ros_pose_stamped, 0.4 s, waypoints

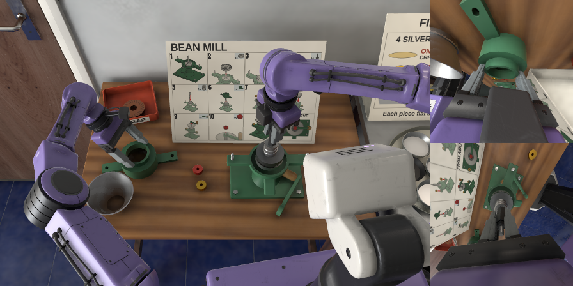R 448 -35 224, 0 0 -100, -94 -34 0, 18. L 559 314 64, -29 -49 -82, 86 -51 0, 71. Base. Camera -34 160 979, 54 -6 -84, -16 -99 -3
right_pose: {position: {x: 0.4479, y: -0.0349, z: 0.2243}, orientation: {x: 0.820, y: -0.572, z: 0.000, w: 0.001}}
right_gripper: {position: 0.0178}
left_pose: {position: {x: 0.5585, y: 0.3137, z: 0.0638}, orientation: {x: 0.829, y: 0.472, z: -0.260, w: 0.147}}
left_gripper: {position: 0.0705}
base: {forward: 0.0000, left: 0.0000, turn_left: 0.000}

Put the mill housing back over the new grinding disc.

right_pose: {position: {x: 0.4477, y: -0.0349, z: 0.2181}, orientation: {x: 0.820, y: -0.572, z: 0.001, w: 0.001}}
right_gripper: {position: 0.0004}
left_pose: {position: {x: 0.5581, y: 0.3136, z: 0.0636}, orientation: {x: 0.829, y: 0.472, z: -0.260, w: 0.147}}
left_gripper: {position: 0.0605}
base: {forward: -0.0001, left: 0.0000, turn_left: 0.000}
